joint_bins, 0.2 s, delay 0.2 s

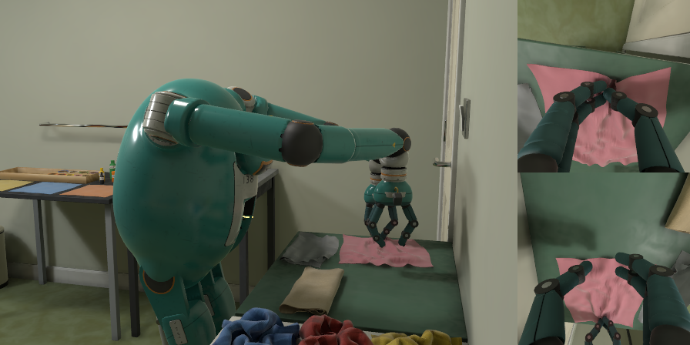R joints 84 33 -72 76 84 -86 -134, 513 -61 897, 0 0 -100, -97 -24 0, 32, tips 0 -25 146, 12 24 146, -12 24 147. L joints 64 46 -60 94 -108 89 62, 470 168 842, 1 0 -100, 100 9 1, 0, tips 0 8 146, 12 -4 146, -12 -3 147. Torso joints 487. Base. Camera 575 -1431 1299, -27 95 -17, 96 28 -1

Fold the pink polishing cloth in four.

128 128 128 128 128 128 128 65 128 128 128 128 128 128 128 128 128 128 128 128 128 128 128 128 0 128 128 128 128 128 128 128 128 128 128 128 128 128
